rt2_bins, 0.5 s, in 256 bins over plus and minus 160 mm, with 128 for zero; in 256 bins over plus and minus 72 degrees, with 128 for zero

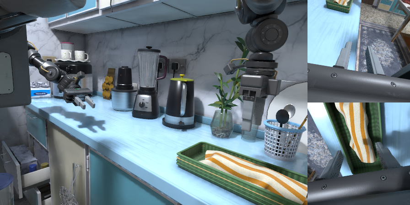R 532 -479 166, 0 0 -100, 100 -4 0, 70. L 417 112 124, -6 -95 -31, -100 6 1, 31. Camera 9 -601 297, 74 65 -19, 66 -75 5

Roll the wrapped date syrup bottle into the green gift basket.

1 128 128 128 128 128 128 94 128 128 128 128 128 128 183
